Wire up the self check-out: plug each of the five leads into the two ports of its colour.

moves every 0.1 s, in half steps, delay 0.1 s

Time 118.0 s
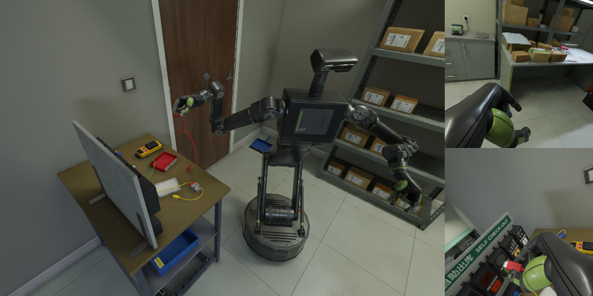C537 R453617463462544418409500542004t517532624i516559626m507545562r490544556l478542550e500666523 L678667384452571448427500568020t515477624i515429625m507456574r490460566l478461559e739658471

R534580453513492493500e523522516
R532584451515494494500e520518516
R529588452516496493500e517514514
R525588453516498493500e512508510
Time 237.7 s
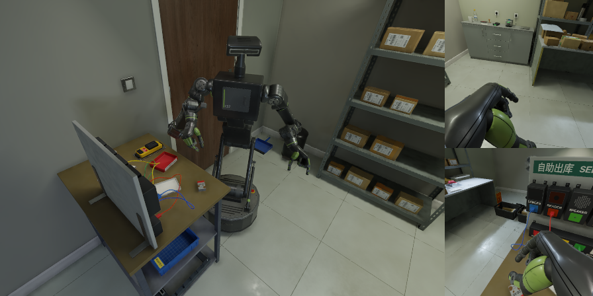C537 R472660464549581468446500416009t515530624i515564625m506544574r490540566l478539559e430681536 L605692460478575437406500533054t515500625i515406626m507456574r490460566l479461559e625685561

R399532529502520504500
R407542535502522504500
R413550537500524503500
R413554540502526501500
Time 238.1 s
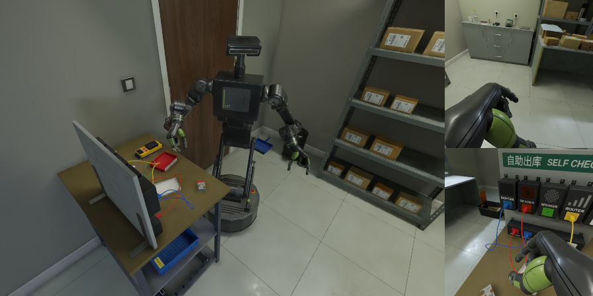C537 R451666469543582463435500424009t515530624i515564625m506544574r490540566l478539559e422682554 L605692460478575437406500534054t515500625i515406626m507456574r490460566l479461559e625685561

R413554540502526501500e501506597
R413556540502526501500e506504590
R414556539502526501500e517506581
R414556539503526503500
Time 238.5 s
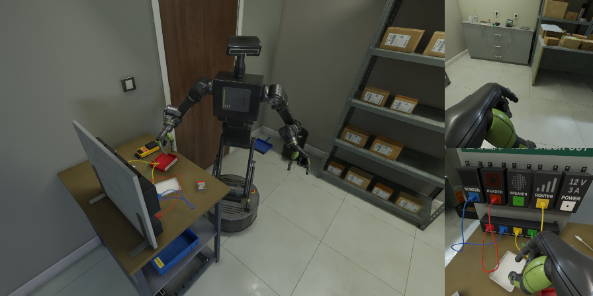C537 R432678477535583456422500438009t515530624i515564625m506544574r490540566l478539559e422684574 L605692460478575437406500533054t515500625i515406626m507456574r490460566l479461559e625685561

R416554540502526504500
R416556540502526501500
R414556539502526501500
R414556539502526501500
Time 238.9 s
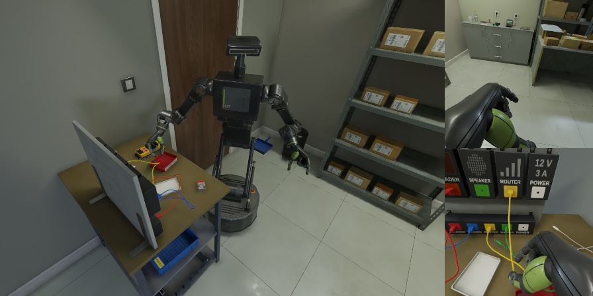C537 R413690485526584452412500453009t515530624i515564625m506544574r490540566l478539559e428686588 L605691460478575437406500533054t515500625i515406626m507456574r490460566l479461559e625685561

R418558537502526501500
R431564531502522501500e522506521
R447564524502516501500
R469552513502510501500
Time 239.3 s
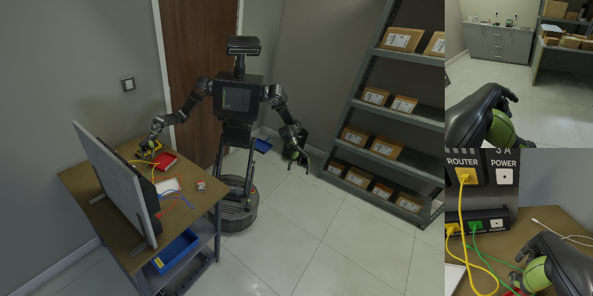C537 R395703493517584449405501470009t515530624i515564625m506544574r490540566l478539559e433687594 L605691460478575437406500533054t515500625i515406626m507456574r490460566l479461559e625685561

R489536504
R498518499
R501504498
hold
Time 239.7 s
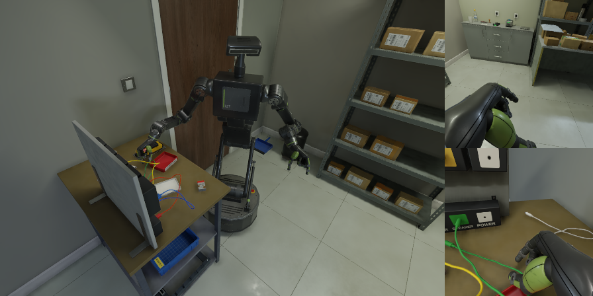C537 R391712494514585449403500474009t515530624i515564625m506544574r490540566l478539559e436688595 L605691460478575437406500533054t515500625i515406626m507456574r490460566l479461559e625686561

hold
hold
hold
R501498498
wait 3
R499504494
R496512486
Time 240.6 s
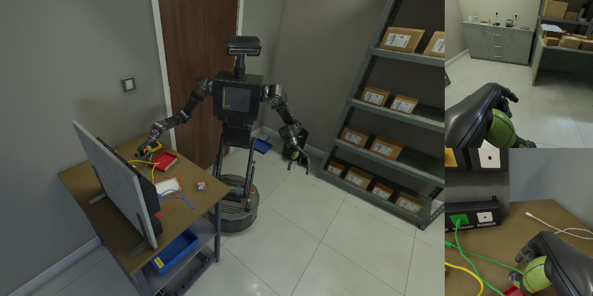C537 R391712494514585449403500474009t515530624i515564625m506544574r490540566l478539559e436689595 L605691460478575437406500533054t515500625i515406626m507456574r490460566l479461559e625686561

R492522475
R490532468
R491538470
R495540478
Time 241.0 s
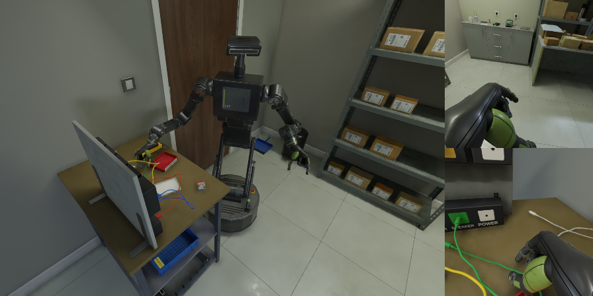C537 R389718489514585449404500474009t515530624i515564625m506544574r490540566l478539559e436690591 L605691460478575437406500533054t515500625i515406626m507456574r490460566l479461559e625686561

R497530487
R499520494
hold
hold
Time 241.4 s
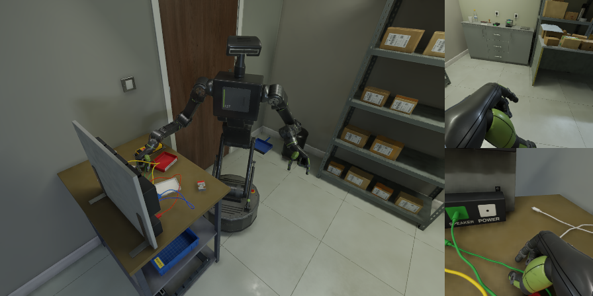C537 R389723486514584448404500474009t516530624i515564625m506544574r490540566l478539559e437692587 L605691460478575437406500533054t515500625i515406626m507456574r490460566l479461559e625686561

Rt499505500i500496500
R500506500
Ri501495500
Rt499505500i501495500
R499506502t498505500i500495500
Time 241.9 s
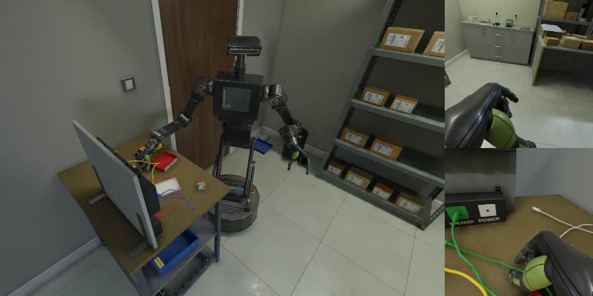C537 R389723486514584448404500474005t517532625i515561625m506543574r490540566l478539559e437692587 L605691460478575437406500533054t515500625i515406626m507456574r490460566l479461559e625686561

Rt498506500i500495500
Rt498507499i500495500
Rt498508499i501495500
Rt498506498i501496499
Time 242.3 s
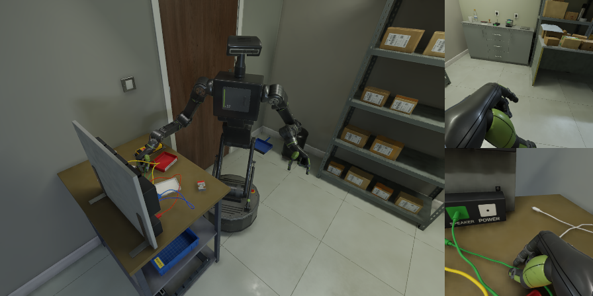C537 R389723486514584448404500474000t517536625i516555626m506543574r490540566l478539559e437692587 L605691460478575437406500533054t515500625i515406626m507456574r490460566l479461559e625686561

Rt498511497i501491497m500500498r500500498l501501499
Rt499517494i502485494m500500497r500500497l501500497
Rt499517494i503485494m500500497l501500497
Rm500500497r500500497l501500497
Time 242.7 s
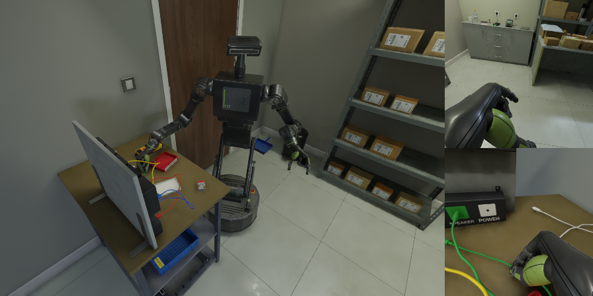C537 R389723486514584448404500474000t518540625i516552626m506544572r490540564l479539558e437692587 L605691460478575437406500533054t515500625i515406626m507456574r490460566l479461559e625686561

Rm500500497r500500497l501500497
Rm500500497
Rm500500497r500500497l500500498
Rm500500497l500500498
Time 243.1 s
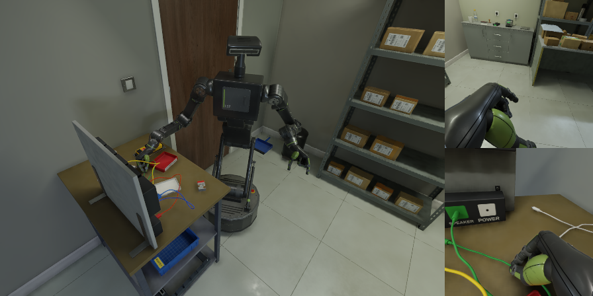C537 R389723487514584448404500474000t519541625i520550625m506544569r490540561l479539555e437692587 L605691460478575437406500533054t515500625i515406626m507456574r490460566l479461559e625686561

Rm500500497r500501497
R500506500m500500497l500501498
hold
Rm500501498r499501499
Rr499501499l500501499
hold
R499504502r500501499
R495504509503500500500l500501500
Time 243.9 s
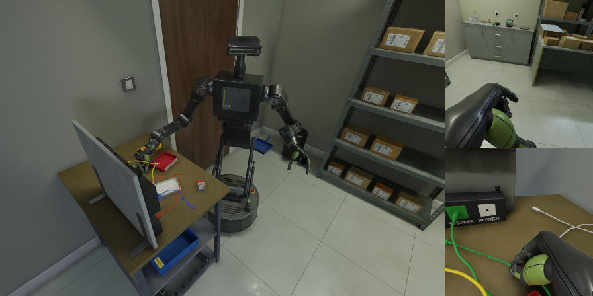C537 R389723487514584448404500474000t519541625i520550625m506545563r490541557l478541551e437692587 L605691460478575437406500533054t515500625i515406626m507456574r490460566l479461559e625686561

R490502515504498501500r500502499
R481502526510496503500
R478500534515492504500
R477500538517490504500e462468528
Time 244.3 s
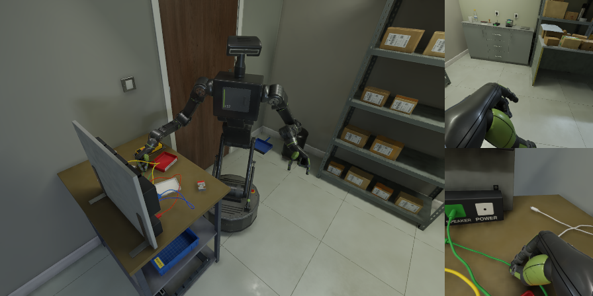C537 R387723489514586451404500472000t519541625i520550625m506545563r490543556l478542551e435690589 L605692460478575437406500533054t515500625i515406626m507456574r490460566l479461559e625686561

R478500539517490504500
R483500540518490507500
R491500542518492507500
R504500542518496507500
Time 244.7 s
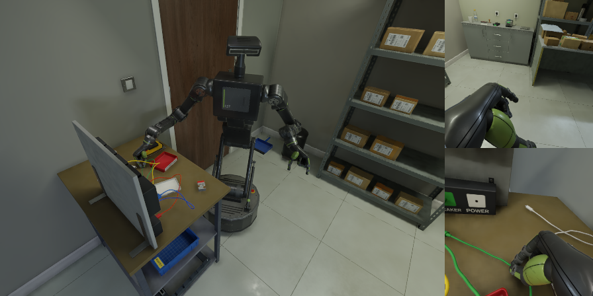C537 R382723498514592463406500465000t519541625i520550625m506545563r490543556l478542551e429684595 L605691460478575437406500533054t515500625i515406626m507456574r490460566l479461559e625686561

R516500541516500505500
R521500540516502505500
R524500537515502504500
R520500532512502504500
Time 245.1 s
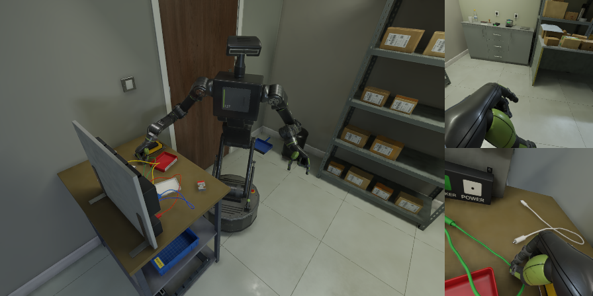C537 R384723506510596472407500464000t519541625i520550625m506545563r490543556l478542551e429682601 L605691460478575437406500533054t515500625i515406626m507456574r490460566l479461559e625686561

R517500524510502503500
R510500513
Rt498513495i499489495
Rt497509497i498493497
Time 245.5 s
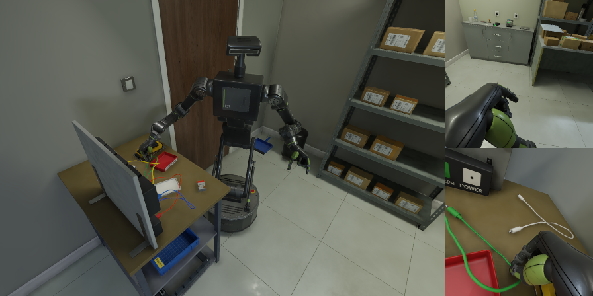C537 R387723512507598480406500466000t519541625i520550625m506545563r490543556l478542551e431681604 L605691460478575437406500533054t515500625i515406626m507456574r490460566l479461559e625686561

Rt498508497r500499501
R500500500t499510497i500492497
Ri501491497
R500498500t500511496i502490496r500501499
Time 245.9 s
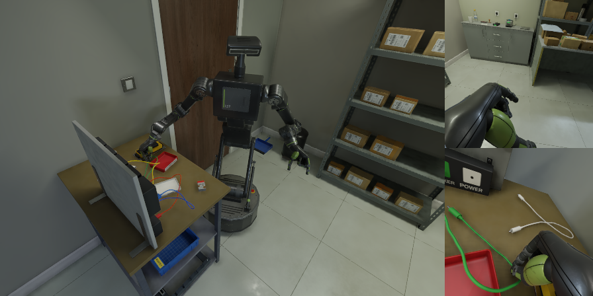C537 R388723512507598480406500466000t516541625i517551625m506545563r490543556l478542551e431681604 L605691460478575437406500533054t515500625i515406626m507456574r490460566l479461559e625686561

R500490500t500513495i502488495
R501478498t500510497i502491497
R500466497t500507498i501494498
R499460494498502499500m500500501r500499501l501499501e484488500
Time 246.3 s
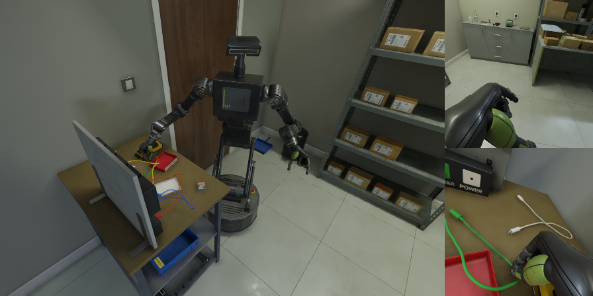C537 R388721513507598480406500466000t516541625i517551625m506545563r490543556l478542551e430681604 L605691460478575437406500533054t515500625i515406626m507456574r490460566l479461559e625686561

R499458492494502498500i501493498
R497462487491502498500i501494498m500500502r500499502
R494466482485506496500t499499499i500501500m500499504r500498502l500500502
R490468474481508495500t499489500i498512501m500499507r500498507l500499503
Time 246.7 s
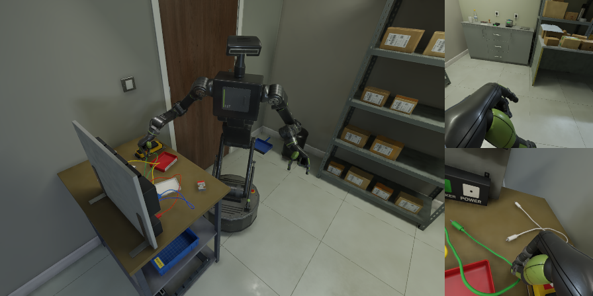C537 R387713511508597477406500467000t516541625i517551626m506545564r490542557l479541552e428679603 L605691460478575437406500533054t515500625i515406626m507456574r490460566l479461559e625685561

R488466467475508493500t499484500i498516501m500499508r500499505l501498507
R488464464472508490500t499485500i498518500m500500503l500499505
R488464464471510492500t500491500i500509499m500500502r500500502l500499504
R488468470475510495500m500500502r500500502
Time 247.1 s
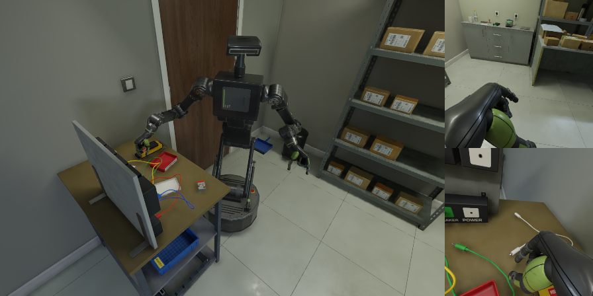C537 R385705504512591460404500472012t515528625i515566626m506543572r490541563l479539558e429682600 L605691460478575437406500533054t515500625i515406626m507456574r490460566l479461559e625685561

R492478478483506496500
R496486486490504497500r500500502
hold
hold
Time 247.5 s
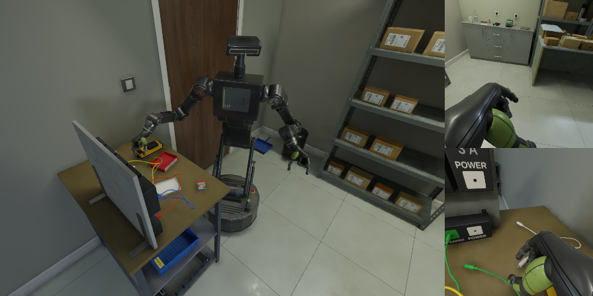C537 R383700499512584447403500477017t515524625i516570625m506543574r490540565l479539559e430684597 L605691460478575437406500533054t515500625i515406626m507456574r490460566l479461559e625685561

R501500498
hold
Ri499500500
Rt500495501i499507501
Rt500483502i499520502
Rt500471500i500528500
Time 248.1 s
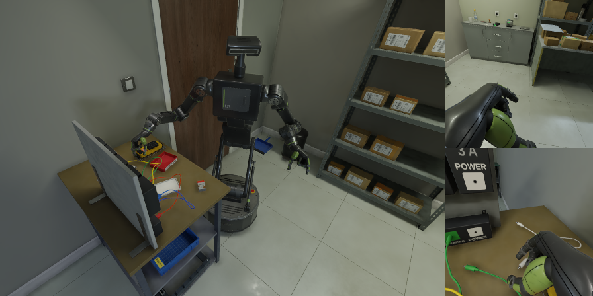C537 R383700498512584447403500478022t515521625i515574626m506543574r490540566l479539559e430684596 L605691460478575437406500533054t515500625i515406626m507456574r490460566l479461559e625685561

Rt500471497i500527497
Rt500480496i501517496
hold
hold
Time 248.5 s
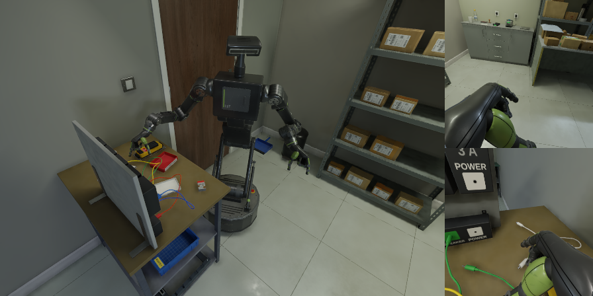C537 R383700498512584447403500478068t515490623i515604624m506543574r490540566l479539559e430684596 L605691460478575437406500533054t515500625i515406626m507456574r490460566l479461559e625685561

hold
R501500493t500503501i500498501
R500504487497498500500t501516501i500488501
R500506482t500518498
R499508479500498500500t500514495i500489496
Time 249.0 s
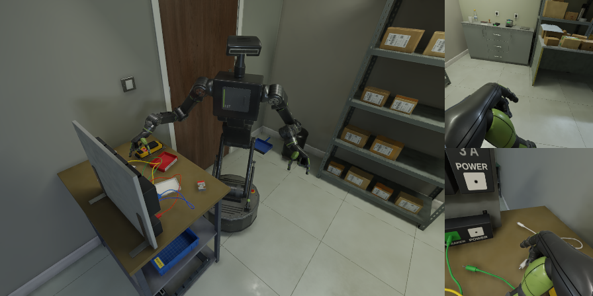C537 R383701497512584447403500477063t515493624i515599626m506543574r490540566l479539560e430685596 L605691460478575437406500533054t515500625i515406626m507456574r490460566l479461559e625685561

R499506476500496500500t500511488i500491488
R498506477t501510485i501488482
R499506479498498499500t501512488i501490486
R499506479498498499500t501512493i501490493e492498488
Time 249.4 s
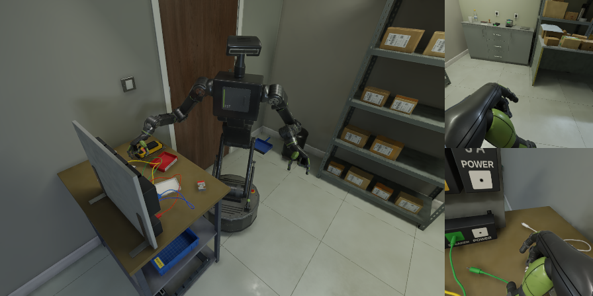C537 R383702492514583447403500475035t516513613i516581614m506543574r490540566l479539560e429685592 L605691460478575437406500533054t515500625i515406626m507456574r490460566l479461559e625685561

R499508479t501509498i501490499
R501508477499498502500t500503500i500499500
R499508479497496500500t500501499i500499499m500500499r500500499l500501499
R499506479t500504500i500495500m500500501r499500500l500501500
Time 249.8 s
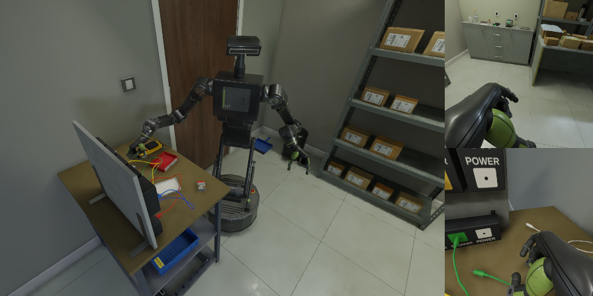C537 R383704489515583446403500474018t517524606i517570608m506543574r490540566l479539560e428685589 L605691460478575437406500533054t515500625i515406626m507456574r490460566l479461559e625685561

R499506479t500498499i501495499m500501500
R499506479500498500500t500500501i500497500m500500501r500500501
R499506479t500502500i500498500
R499506479498498499500l501499500
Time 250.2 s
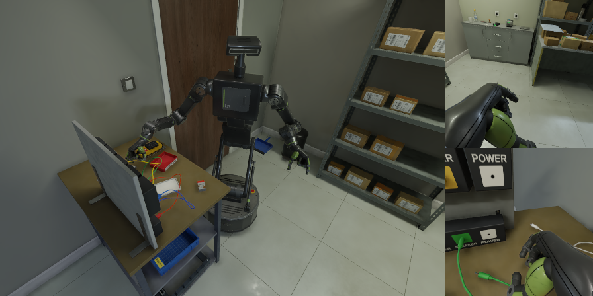C537 R383706484516582445404500472016t517524606i517567607m506544574r490540566l478540559e427686585 L605691460478575437406500533054t515500625i515406626m507456574r490460566l479461559e625685561

R501508477497498500500t500500499i500499500
R502508478497496500500t501503499i501496499m500500498r500500498l500500499
R502510481t501502500i500499500m500500499r500500499l500501500
R504510483i500498500
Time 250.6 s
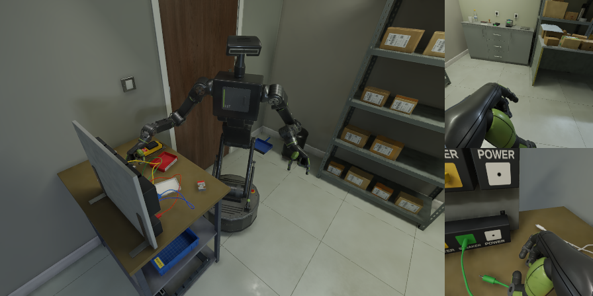C537 R383708479517581445405500470013t517527606i518565607m506543574r490540566l479539559e427687582 L605691460478575437406500533054t515500625i515406626m507456574r490460566l479461559e625685561

R507512482i499502501m500500501r500500501l500500501
R508512484500498500500
R510512485i500501500
R510514485
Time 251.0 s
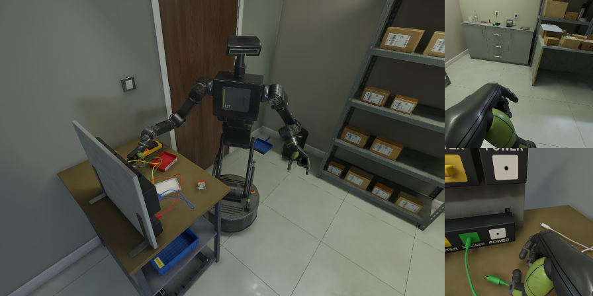C537 R384711475518581445405500469010t518529606i517565608m506543574r490540566l478539560e427687579 L605691460478575437406500533054t515500625i515406626m507456574r490460566l479461559e625685561

R511516486
R513514487
R514514489
R516516490
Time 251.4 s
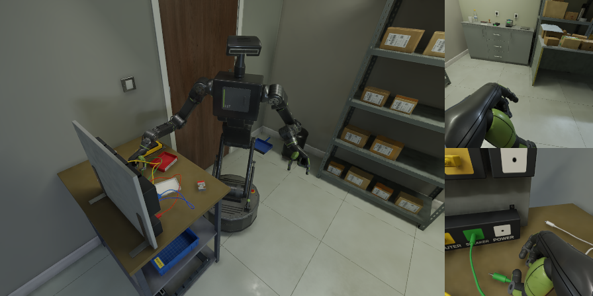C537 R386714472518581445405500469010t518529606i518565608m506543574r490540566l478539560e429689576 L605691460478575437406500533054t515500625i515406626m507456574r490460566l479461559e625685561

R513516490
R512514492
R509508495
hold
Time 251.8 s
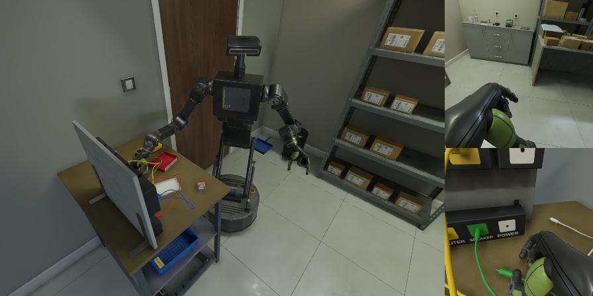C537 R389718470518581445405500469010t518529606i518565608m506543574r490540566l478539560e432691575 L605691460478575437406500533054t515500625i515406626m507456574r490460566l479461559e625685561

R500498500
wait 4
R499498502
hold
hold
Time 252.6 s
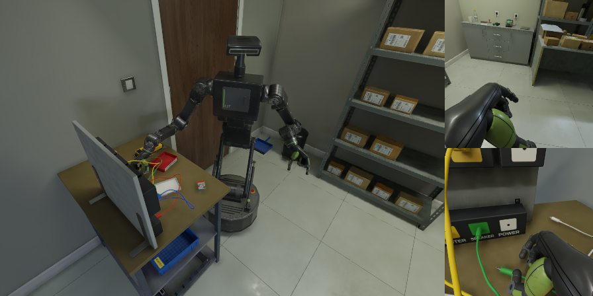C537 R389718469518581445405500469010t518529606i518565608m506543574r490540566l478539560e432691574 L605691460478575437406500533054t515500625i515406626m507456574r490460566l479461559e625685561

hold
R505510494
R511522486
R514534480
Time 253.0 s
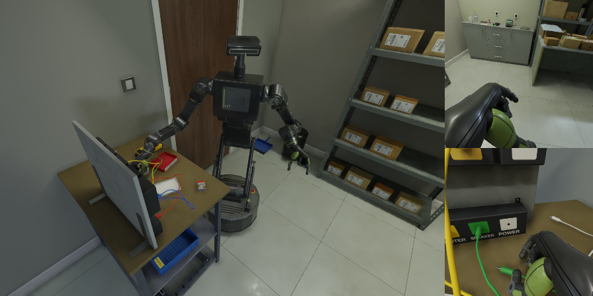C537 R390720469518581445405500469010t518529606i518565607m506543574r490540566l478539560e432691574 L605691460478575437406500533054t515500625i515406626m507456574r490460566l479461559e625685561

R513540477500502500500
R510538485
R505524494
R500512500
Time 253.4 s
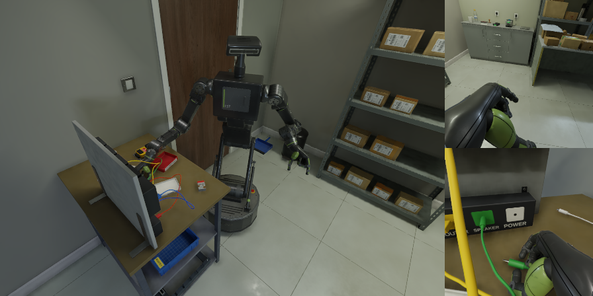C537 R392727465518581445405500469010t518529606i518565607m506543574r490540566l479539560e436693570 L605692460478575437406500533054t515500625i515406626m507456574r490460566l479461559e625685561

hold
Rt500505500i501495500
hold
Ri500495500
